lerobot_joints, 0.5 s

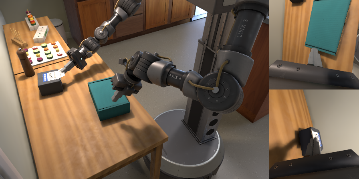R joints 20 27 -43 63 0 12 -46, 641 -234 81, 84 46 -27, 32 -1 95, 0. L joints 35 30 -71 107 -38 -59 20, 471 94 110, 48 -26 -84, -87 1 -50, 0. Torso joints 858. Base. Camera 625 727 707, -27 -71 -65, -93 37 -2
{"right_j1.pos": 19.8, "right_j2.pos": 27.1, "right_j3.pos": -43.5, "right_j4.pos": 62.7, "right_j5.pos": 0.0, "right_j6.pos": 11.5, "right_j7.pos": -46.1, "right_grip.pos": 0, "left_j1.pos": 35.0, "left_j2.pos": 30.2, "left_j3.pos": -70.8, "left_j4.pos": 106.6, "left_j5.pos": -38.0, "left_j6.pos": -58.7, "left_j7.pos": 20.3, "left_grip.pos": 0, "t1.pos": 858.3, "forward.pos": 0.0, "left.pos": 0.0, "turn_left.pos": 0.0}

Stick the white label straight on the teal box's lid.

{"right_j1.pos": 18.5, "right_j2.pos": 30.7, "right_j3.pos": -42.5, "right_j4.pos": 71.8, "right_j5.pos": -1.1, "right_j6.pos": 5.3, "right_j7.pos": -44.4, "right_grip.pos": 0, "left_j1.pos": 35.0, "left_j2.pos": 30.2, "left_j3.pos": -70.7, "left_j4.pos": 106.5, "left_j5.pos": -38.0, "left_j6.pos": -58.6, "left_j7.pos": 20.2, "left_grip.pos": 0, "t1.pos": 858.2, "forward.pos": -0.1, "left.pos": 0.0, "turn_left.pos": 0.0}
